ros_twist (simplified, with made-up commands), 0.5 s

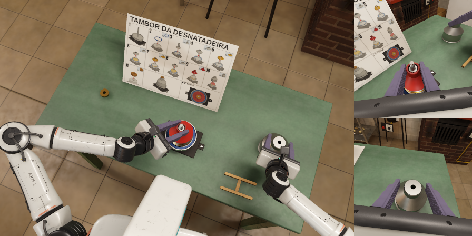R 520 -340 100, 75 -16 -65, -21 -98 0, 70. L 483 18 140, 60 -54 -59, -67 -74 1, 36. Camera 118 -45 1210, 35 7 -93, 21 -98 0

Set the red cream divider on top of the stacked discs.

right_twist: {linear: {x: 0.001, y: 0.000, z: -0.011}, angular: {x: 0.00, y: 0.00, z: 0.00}}
right_gripper: {position: 0.030}
left_twist: {linear: {x: 0.000, y: 0.000, z: -0.003}, angular: {x: 0.00, y: 0.00, z: 0.00}}
left_gripper: {position: 0.057}
